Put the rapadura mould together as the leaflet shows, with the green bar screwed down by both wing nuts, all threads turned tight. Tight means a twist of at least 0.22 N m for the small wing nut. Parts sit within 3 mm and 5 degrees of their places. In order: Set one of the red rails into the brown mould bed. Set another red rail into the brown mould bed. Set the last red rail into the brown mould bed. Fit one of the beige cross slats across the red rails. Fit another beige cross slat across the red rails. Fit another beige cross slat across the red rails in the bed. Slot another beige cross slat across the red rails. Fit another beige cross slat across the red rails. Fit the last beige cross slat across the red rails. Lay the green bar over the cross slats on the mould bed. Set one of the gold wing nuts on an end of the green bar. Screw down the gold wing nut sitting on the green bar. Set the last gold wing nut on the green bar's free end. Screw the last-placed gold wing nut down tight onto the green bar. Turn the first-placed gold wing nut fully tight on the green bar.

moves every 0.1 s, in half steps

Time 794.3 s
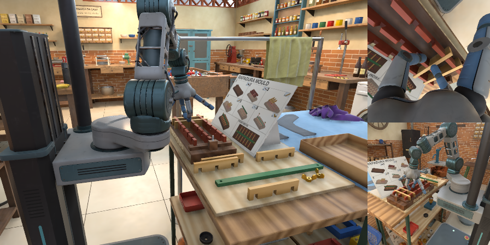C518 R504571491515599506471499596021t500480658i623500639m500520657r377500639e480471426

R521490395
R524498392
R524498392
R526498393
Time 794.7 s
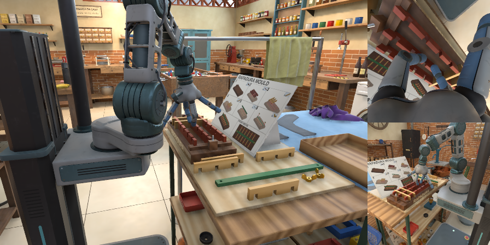C518 R508569469515599506471498596021t500480658i624500639m500520657r376500638e476467408

R527498394
R531500392
R533502393
R537504396
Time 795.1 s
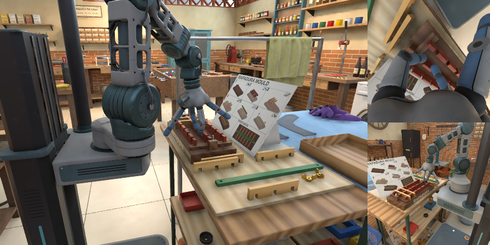C518 R515569446515599506471498596021t500480658i624500639m500520657r376500638e468465394

R541506399
R546510400497502499500
R550512403
R555514405
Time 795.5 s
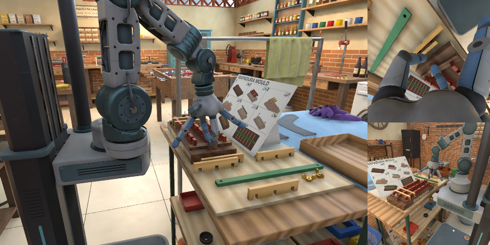C518 R524571424515599506472499596021t500480658i624500639m500520657r376500638e464465389

R558514406
R561518408497500499500
R563520412e544514493
R568522416e552520487
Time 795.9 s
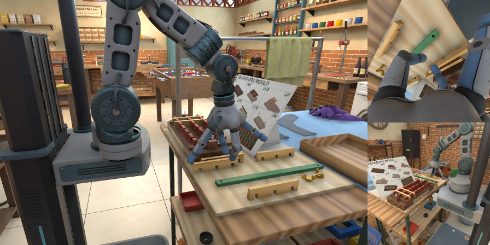C518 R536575405515599505471499596021t500480658i624500639m500520657r376500638e471467389

R568522416
R568522421
R563522430
R549516446
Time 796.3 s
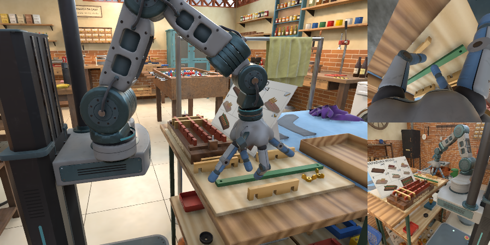C518 R550580387515599505471499596021t500480658i624500639m500520657r376500638e483472384

R533512463
R518506482
hold
R501498502
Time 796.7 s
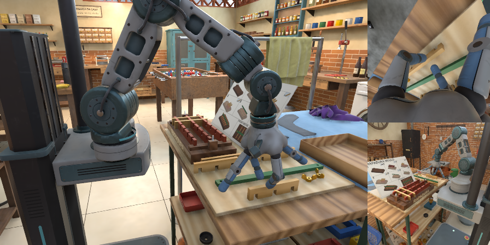C518 R554581382515599505471500596021t500480658i624500639m500520657r376500638e487474382

hold
hold
hold
R503514501
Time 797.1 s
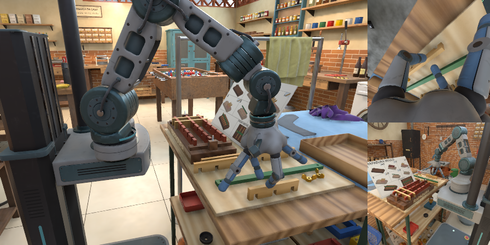C518 R554581382515599504471500596021t500480658i624500639m500520657r376500638e487474383

R504530503
R505534502
R503528501
R501516502
